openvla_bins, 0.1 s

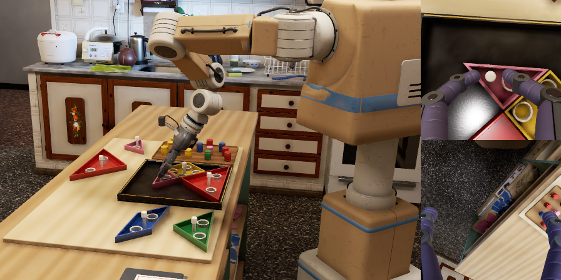R 322 -247 1614, -2 95 31, -88 13 -45, 126, tips 0 -74 146, 0 74 147. L -135 86 1429, -53 79 30, 5 -33 94, 27, tips 0 23 146, 0 -21 146. Base. Camera 1430, 3 -95 -31

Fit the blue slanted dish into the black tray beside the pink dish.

128 128 128 128 128 128 255 128 128 128 128 128 128 128 122 126 128 128 128 59 128 128 128 128 128 128 128 128 128
